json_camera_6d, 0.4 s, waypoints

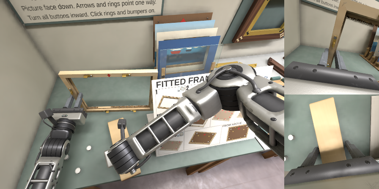R -69 215 494, -13 35 93, 93 -28 23, 86. L -270 7 530, -2 -77 63, 100 -2 1, 21. Base. Head 5 50. Camera 533, 0 -64 -76
{"right": {"position": [-0.069, 0.215, 0.494], "rotation": [-0.340, -0.895, 0.289, 0.932, -0.279, 0.231], "gripper": 0.086}, "left": {"position": [-0.270, 0.007, 0.530], "rotation": [-0.002, -0.633, -0.774, 1.000, -0.019, 0.012], "gripper": 0.021}, "base": [0.000, 0.000, 0.000], "head": [0.087, 0.871]}

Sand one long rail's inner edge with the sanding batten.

{"right": {"position": [-0.069, 0.215, 0.493], "rotation": [-0.323, -0.928, 0.184, 0.932, -0.278, 0.232], "gripper": 0.046}, "left": {"position": [-0.270, 0.007, 0.530], "rotation": [-0.008, -0.640, -0.768, 1.000, -0.021, 0.007], "gripper": 0.000}, "base": [0.000, 0.000, 0.000], "head": [0.087, 0.871]}
